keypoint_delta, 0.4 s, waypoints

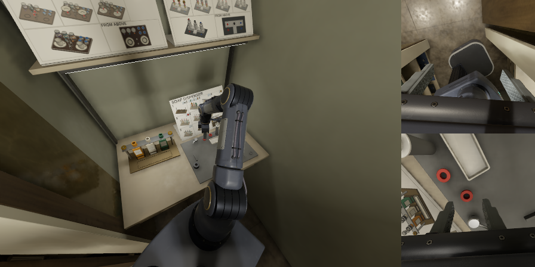R 29 704 616, 0 100 -1, 0 -1 -100, 46. L -411 388 -215, 0 100 0, -19 0 98, 110. Base. Head -45 48. Camera 778, 0 75 66, 100 0 0

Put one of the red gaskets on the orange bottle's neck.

R500545502500499502500500502 L500500500 B500500500
